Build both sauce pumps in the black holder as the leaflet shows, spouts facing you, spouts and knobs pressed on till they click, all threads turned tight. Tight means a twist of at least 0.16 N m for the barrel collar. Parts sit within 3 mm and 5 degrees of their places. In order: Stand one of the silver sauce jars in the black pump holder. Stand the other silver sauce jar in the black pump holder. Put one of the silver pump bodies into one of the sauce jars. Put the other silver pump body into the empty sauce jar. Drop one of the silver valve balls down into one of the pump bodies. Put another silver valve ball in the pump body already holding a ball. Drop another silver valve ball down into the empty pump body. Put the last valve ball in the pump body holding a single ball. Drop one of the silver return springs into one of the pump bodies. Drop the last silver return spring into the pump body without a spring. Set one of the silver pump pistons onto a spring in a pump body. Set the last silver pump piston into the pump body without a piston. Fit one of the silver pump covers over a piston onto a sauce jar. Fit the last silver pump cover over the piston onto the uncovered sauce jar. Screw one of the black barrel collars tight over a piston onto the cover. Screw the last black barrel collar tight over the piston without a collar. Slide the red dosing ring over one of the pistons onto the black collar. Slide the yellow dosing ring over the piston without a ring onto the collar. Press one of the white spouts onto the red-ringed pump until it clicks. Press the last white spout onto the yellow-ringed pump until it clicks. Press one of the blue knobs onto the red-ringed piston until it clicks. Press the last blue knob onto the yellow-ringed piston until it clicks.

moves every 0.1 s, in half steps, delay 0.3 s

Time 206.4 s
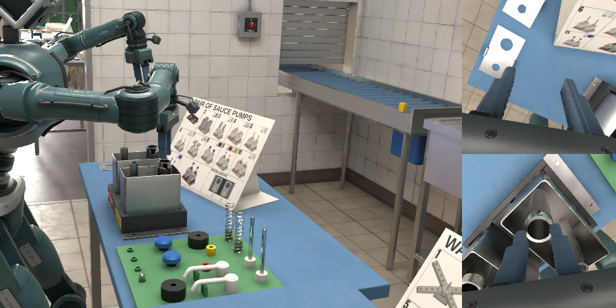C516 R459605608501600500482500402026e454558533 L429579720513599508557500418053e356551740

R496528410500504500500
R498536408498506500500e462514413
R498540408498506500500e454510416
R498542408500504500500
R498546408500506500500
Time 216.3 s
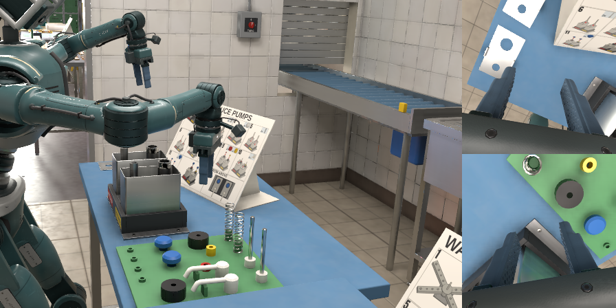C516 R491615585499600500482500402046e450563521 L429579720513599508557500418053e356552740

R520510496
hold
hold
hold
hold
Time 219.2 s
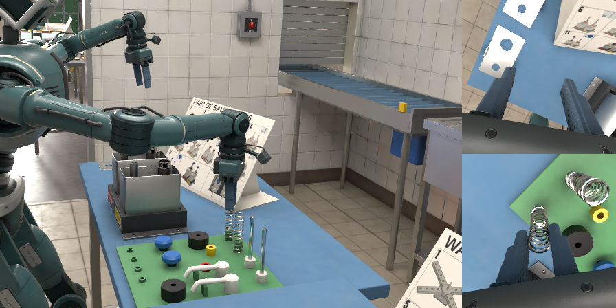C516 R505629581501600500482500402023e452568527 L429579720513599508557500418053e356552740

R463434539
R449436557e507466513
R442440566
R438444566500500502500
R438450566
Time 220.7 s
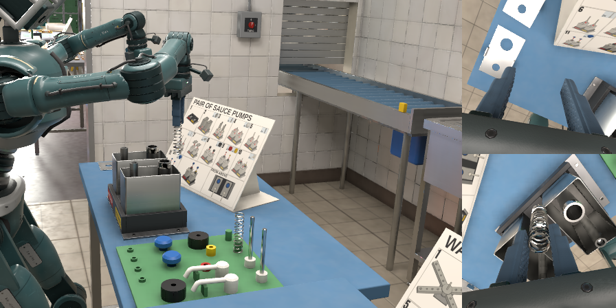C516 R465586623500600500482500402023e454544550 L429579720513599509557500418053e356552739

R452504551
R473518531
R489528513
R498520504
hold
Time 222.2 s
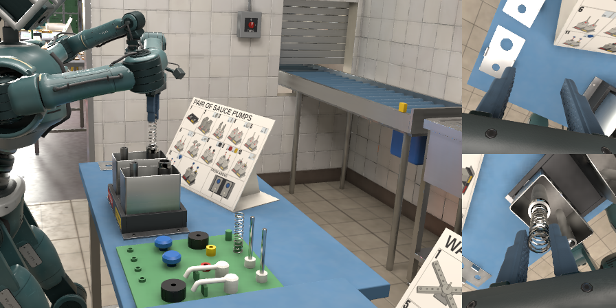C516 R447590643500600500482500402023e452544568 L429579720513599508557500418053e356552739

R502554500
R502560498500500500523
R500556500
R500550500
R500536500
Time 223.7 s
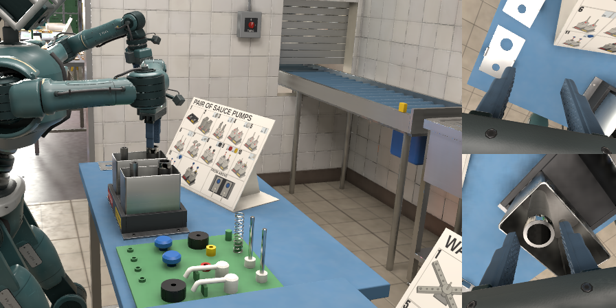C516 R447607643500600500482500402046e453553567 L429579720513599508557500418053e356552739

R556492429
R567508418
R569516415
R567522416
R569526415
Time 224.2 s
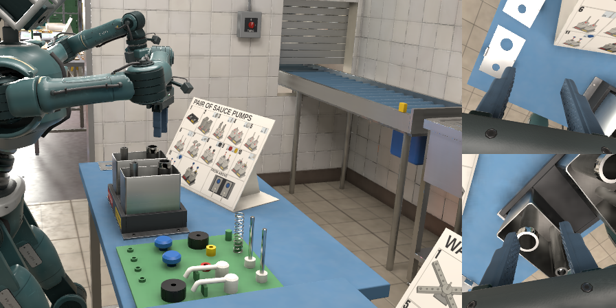C516 R455598633500600500482500402046e455549557 L429579720513599508557500418053e356552739

R567528416
R567528416
R567528416
R567530418e488508451
R567530418
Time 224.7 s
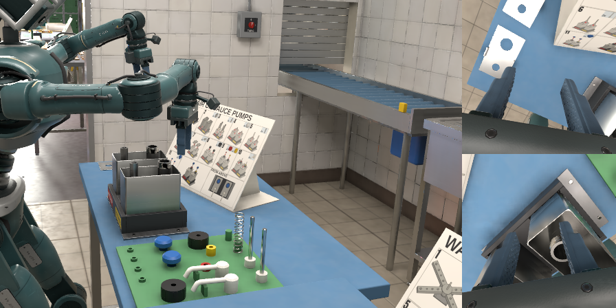C516 R474604610500600500482500402046e455554537 L429579720513599508557500418053e356552740

R567530418
R567534418
R565534418
R563532420500500498500
R560530426
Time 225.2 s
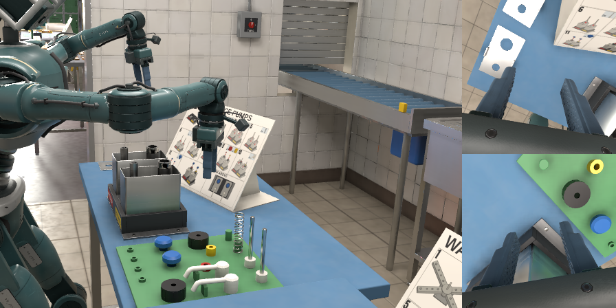C516 R492612587500600500482500402046e451557523 L429579720513599508557500418053e356552739

R545522444
R531516461
R516508480
hold
hold
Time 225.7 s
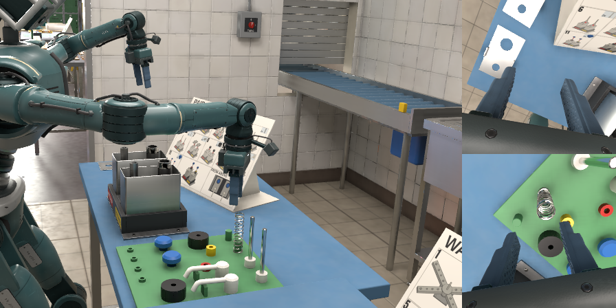C516 R509621567500600500482500402046e450561519 L429579720513599508557500418053e356552739

hold
hold
R500514500
R498526500
R498532500
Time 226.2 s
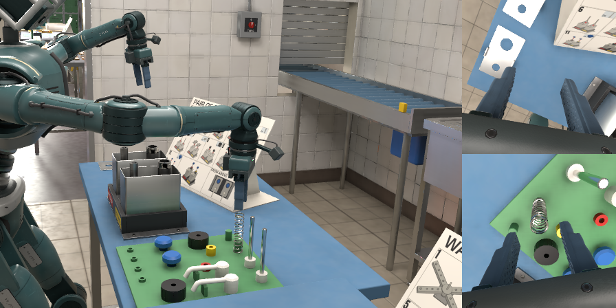C516 R511622564500600500482500402046e450562520 L429579720513599508557500418053e356552739

R500532500
R500532500
R500528500
R500516500
hold
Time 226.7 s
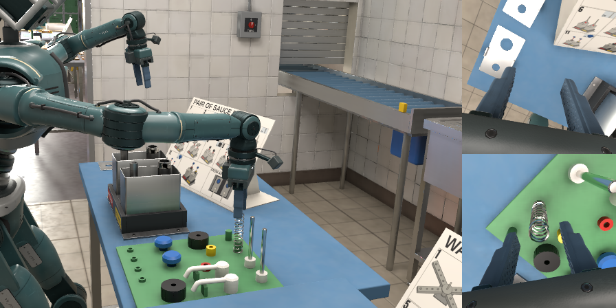C516 R510628564500600500482500402046e450565520 L429579720513599508557500418053e356552740

hold
R500500502500500500466
hold
R500500500
hold
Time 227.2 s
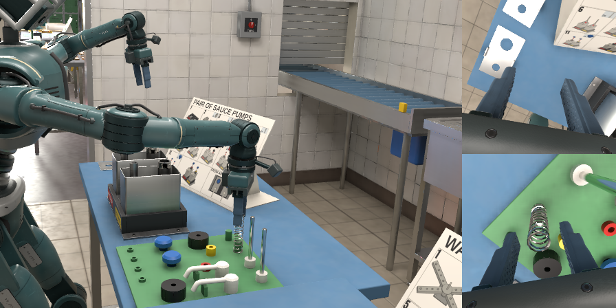C516 R510632564500600500482500402046e450566520 L429579720513599508557500418053e356552740

hold
hold
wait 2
R500484500
R500468500
R500460500
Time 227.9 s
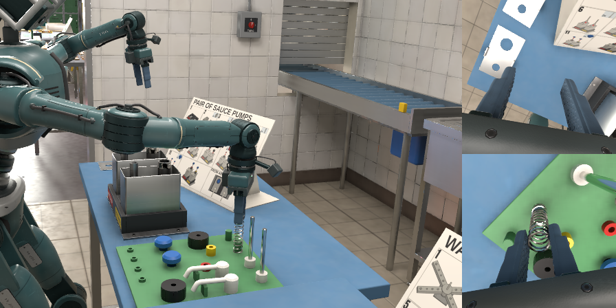C516 R510632564500600500482500402024e450566520 L429579720513599508557500418053e356552740

R498456502
R491442507
R481432516
R465428531
R450430545
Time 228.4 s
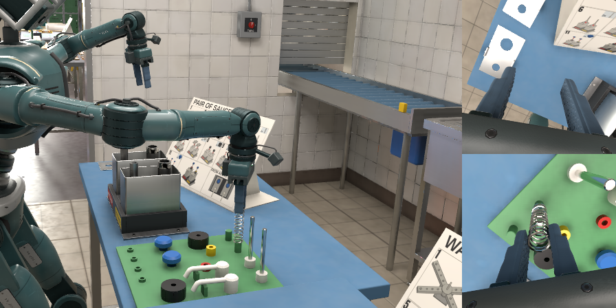C516 R510624564500600500482500402024e450563520 L429579720513599508557500418053e356552740

R442436549
R439438554e498464502
R437442556e501466508
R435446556
R435448558
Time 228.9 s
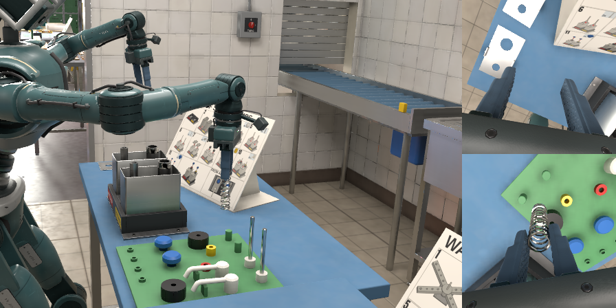C516 R500605573501600500482500402024e449555518 L429579720513599508557500418053e356552740

R433450558
R431452560
R431456560
R429460563
R431468558
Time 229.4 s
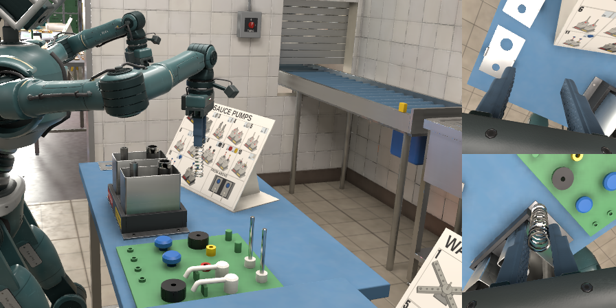C516 R482590589501600500482500402024e450547521 L429579720513599508557500418053e356552740

R440484552
R453500540
R472518525
R489528509
R498522502
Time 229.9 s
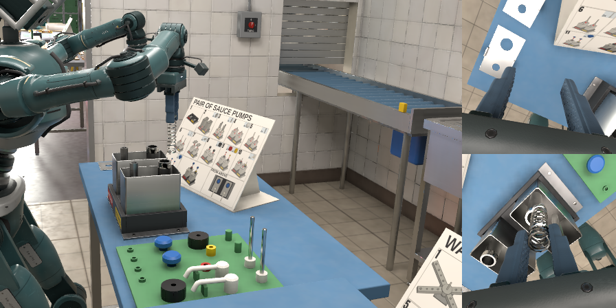C516 R463581605501600500482500402024e452541532 L429579720513599508557500418053e356552740

hold
R500500500
hold
R500502500
R500510500
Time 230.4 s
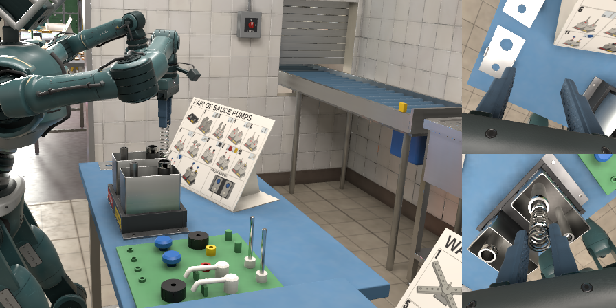C516 R459585608500600500482500402024e452543534 L429579720513599508557500418053e356552739

R500520502e500502500
R500520502
R500516502
hold
hold
hold
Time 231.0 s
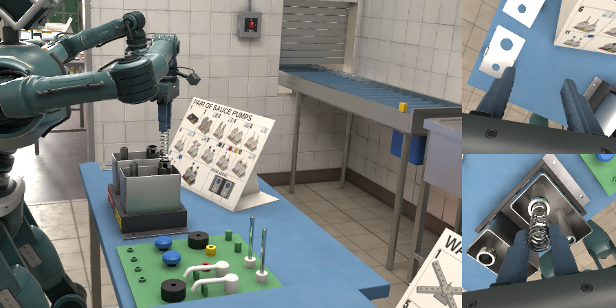C516 R459588608500600500482500402024e452543534 L429579720513599508557500418053e356552739

R500518500
R500538500
R500554500
R500560498500500500511
R502556500
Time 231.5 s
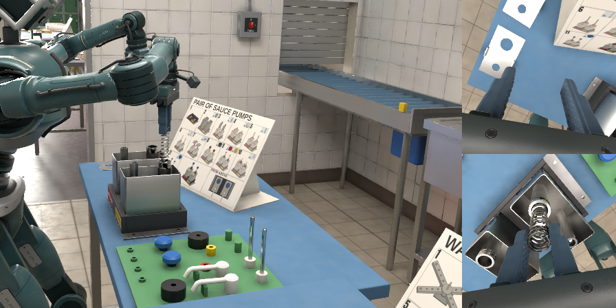C516 R459591608500600500482500402024e453545534 L429579720513599508557500418053e356552739

R502550500
R500538500
R500522498
R500510500
hold
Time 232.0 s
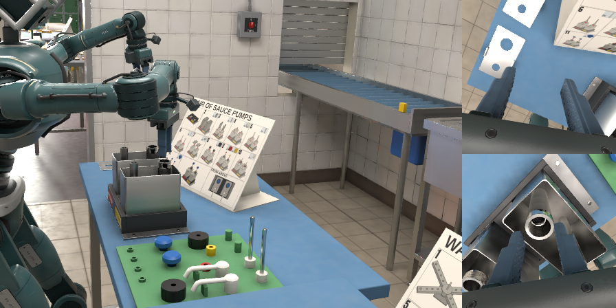C516 R460606608500600500482500402035e454552533 L429579720513599508557500418053e356552739

hold
R500496500
R500480500
R502460498
R507450491
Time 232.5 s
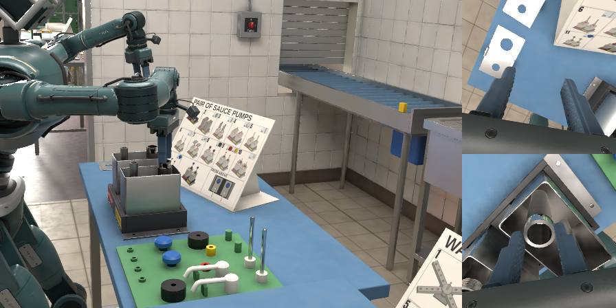C516 R459609608500600500482500402035e454554533 L429579720513599508557500418053e356552739

R516452480500502502500
R538468458500506500500
R558488436500510500500
R568502426500512500500
R569512421500514500500e481502449
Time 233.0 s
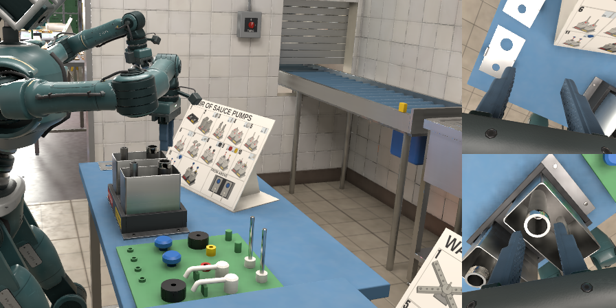C516 R461599606500600500482500402035e453549531 L429579720513599508557500418053e356552739

R569520421500512500500e482506453
R571522423500512500500
R569524423498512500500
R569526423498512498500
R569528423500512498500
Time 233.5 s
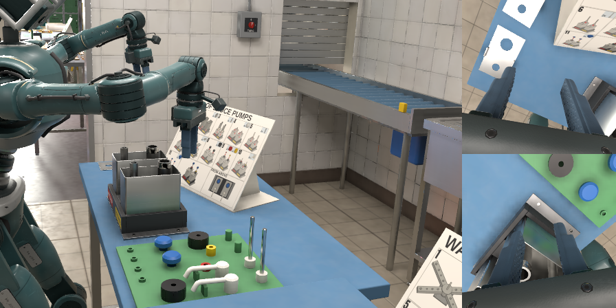C516 R479600587500600500471500404035e448550518 L429578720513599508557500418053e356552740

R569530423500512500500
R569530423500512500500
R568530426500512498500
R566528428500512498500
R560526434500512498500
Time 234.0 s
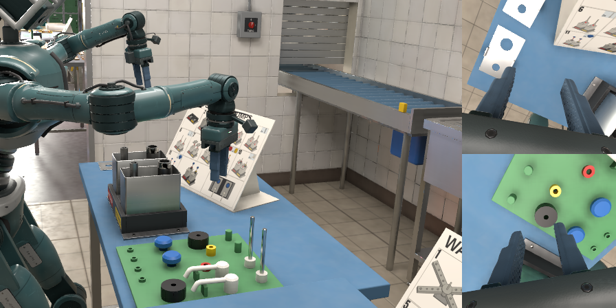C516 R499607565499600500460500408035e446555512 L429579720513599508557500418053e356552739

R548522451500508498500
R533514469498504500500
R517506484
R504502496500502498500
hold
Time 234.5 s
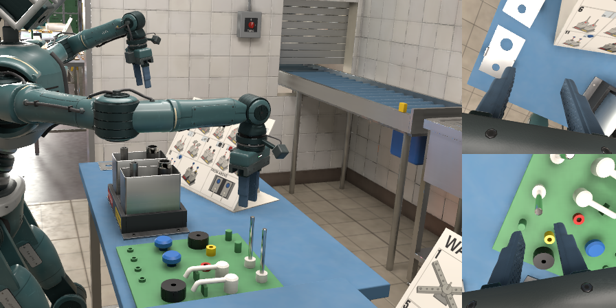C516 R515615547500600501451500413035e447559514 L429579720513599508557500418053e356552739

hold
hold
hold
hold
R502498502
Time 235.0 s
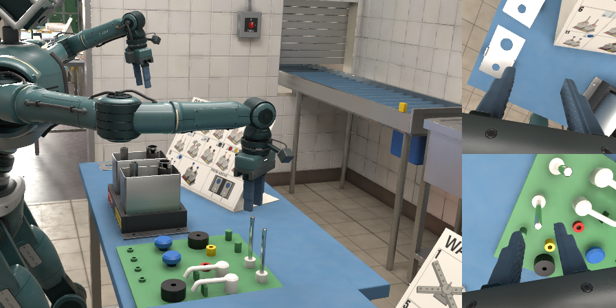C516 R517615545500600500450500414035e448559515 L429579720513599508557500418053e356552739

hold
R500500502
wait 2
R500516500
R498532500
R498540500
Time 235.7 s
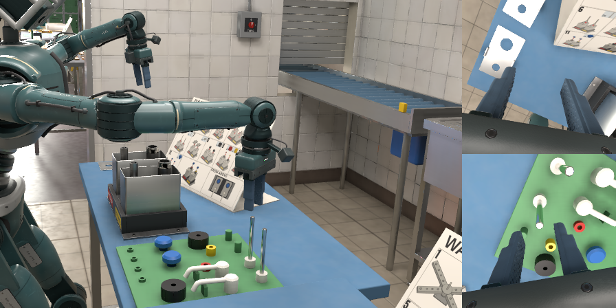C516 R518615545500600500450500414035e448559516 L429579720513599508557500418053e356552740

R500540498
R500538500
R500534500
R500520500
hold
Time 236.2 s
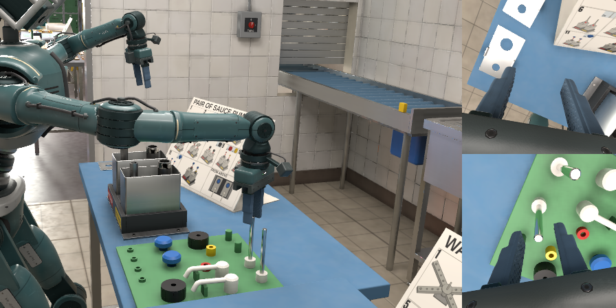C516 R517624545500600500450500414035e448562516 L429579720513599508557500418053e356552740

hold
R500500500500500500466
hold
hold
hold
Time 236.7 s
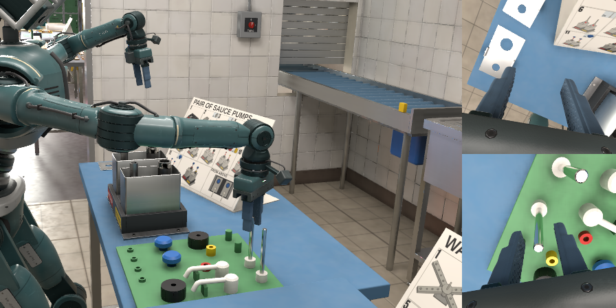C516 R517628545500600500450500414034e448564516 L429579720513599508557500418053e356552739

hold
hold
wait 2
R500484502
R496466504
R486450519500498500500
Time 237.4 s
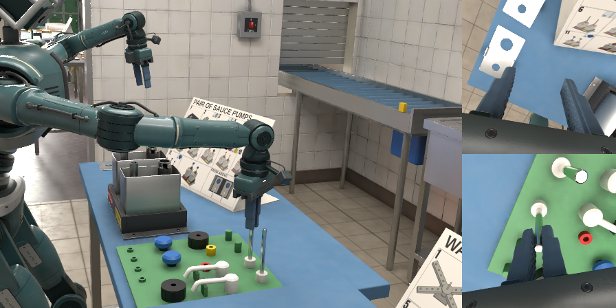C516 R517628545500600500450500414009e448564516 L429579720513599508557500418053e356552739

R473444537500496500500
R463440554500494502500
R454440566500494502500e498466498
R448442573500492500500
R446446573500492500500
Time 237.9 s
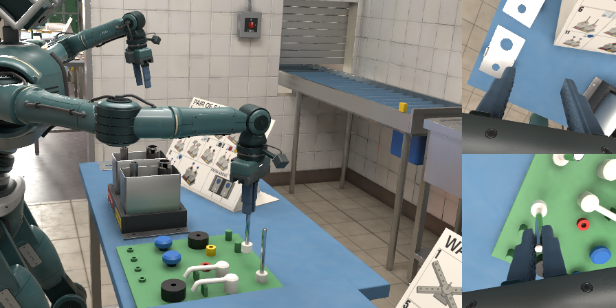C516 R514618550501600500451500413009e447560514 L429579720513599508557500418053e356552739

R449450575500492502500
R447452577500492502500
R447452577500492500500
R445454577500492500500
R445456577500492502500
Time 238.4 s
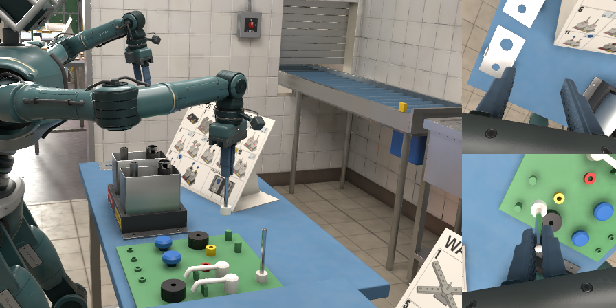C516 R500603569500600500457500410009e448553515 L429578720513599508557500418053e356552739

R445458579502492502500
R445458579502492500500
R445460577500492500500
R445460579500492500500
R443462581500492502500
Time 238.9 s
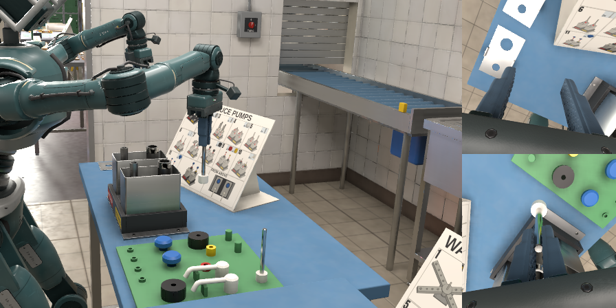C516 R485590590500600500464500407009e450547524 L429579720513599508557500418053e356552739

R443464579500492500500
R443466579500492500500
R443468581500492500500e498470570
R443470583502492500500e495470573
R441478584502490500500e491478575
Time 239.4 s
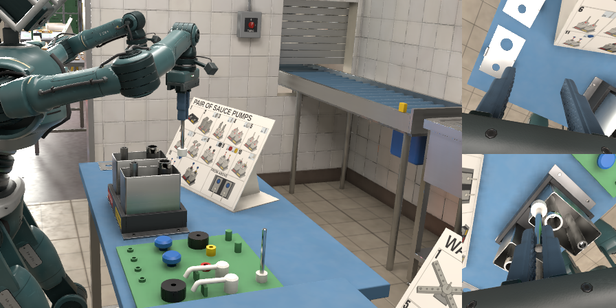C516 R470580612500600500471500404009e453540540 L429579720513599509557500418053e356552739

R441486582500490500500e487486577
R448500573500492500500e486492570
R459516558
R477528534502498500500
R491532513
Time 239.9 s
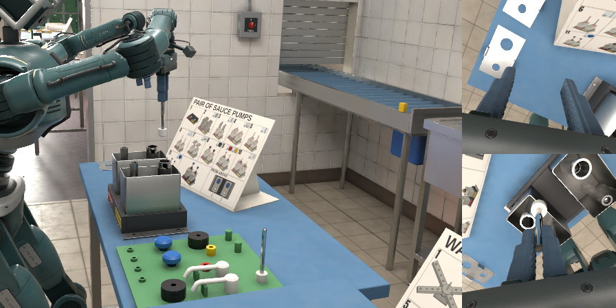C516 R453573634500600499480500402009e451533561 L429579720513599509557500418053e356552740

R498522502
R500508500
hold
hold
R498510500
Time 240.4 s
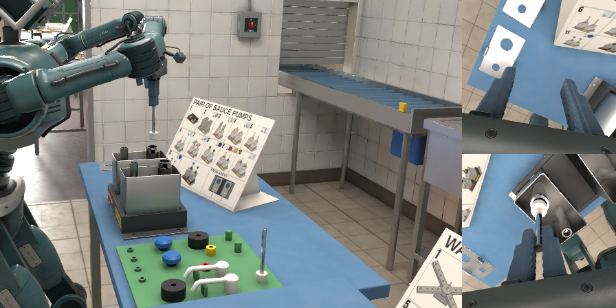C516 R447579643500600500482500402009e450536568 L429579720513599508557500418053e356552739

R494522501
R496524500
R498522500
R500518500
R500514500
